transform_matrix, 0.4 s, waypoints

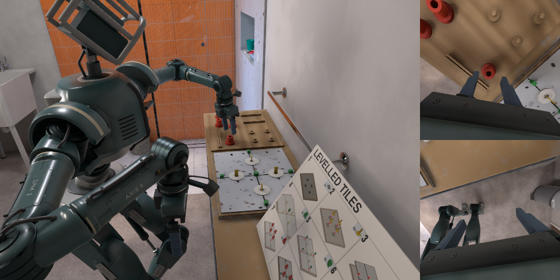R 319 -286 128, -1 0 -100, 16 -99 0, 110. L 379 366 80, 11 9 -99, 66 -75 1, 48. Base. Camera 494 -785 635, -16 87 -46, 99 15 -5
right matrix: 0.987 0.158 -0.007 0.319 0.159 -0.987 0.001 -0.286 -0.007 -0.002 -1.000 0.128; gripper: 0.110
left matrix: 0.741 0.663 0.109 0.379 0.657 -0.749 0.089 0.366 0.140 0.006 -0.990 0.080; gripper: 0.048
base: 0.000 0.000 0.000

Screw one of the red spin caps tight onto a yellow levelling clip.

right matrix: 0.987 0.159 -0.007 0.319 0.159 -0.987 0.001 -0.286 -0.007 -0.002 -1.000 0.129
left matrix: 0.742 0.662 0.108 0.379 0.655 -0.750 0.091 0.369 0.141 0.004 -0.990 0.036
